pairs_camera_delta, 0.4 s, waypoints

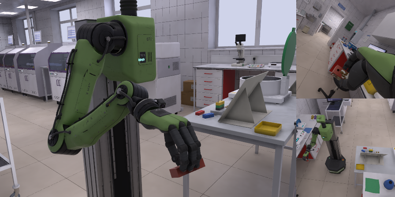R 83 137 506, 31 93 -19, 50 -33 -80, 23, tips 15 27 124, 21 65 125, 3 65 125, -13 63 122. Base. Camera 456, -4 -98 -22

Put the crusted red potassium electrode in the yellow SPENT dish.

position x=-2 y=-2 z=+0 rotation rx=-0.3 ry=+0.0 rz=+0.2 grip=-15 thumb thumb_x=+1 thumb_y=+18 thumb_z=-5 index index_x=+0 index_y=-10 index_z=-3 middle middle_x=+0 middle_y=-3 middle_z=-1 ring ring_x=+0 ring_y=-3 ring_z=-1 | base forward=+48 left=+2 turn_left=+5.3
